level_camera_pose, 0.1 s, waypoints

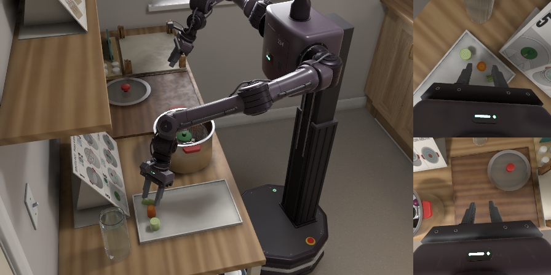R -144 1018 1716, -52 84 -11, -21 0 98, 31. L -183 1175 1067, -26 91 -33, -78 1 63, 46. Base. Camera 1263, 0 64 77, 100 -1 0
R464755679448584489479500598031 L454794517474591467422501563046 B500500500

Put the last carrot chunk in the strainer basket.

L454798517474591467422500562046
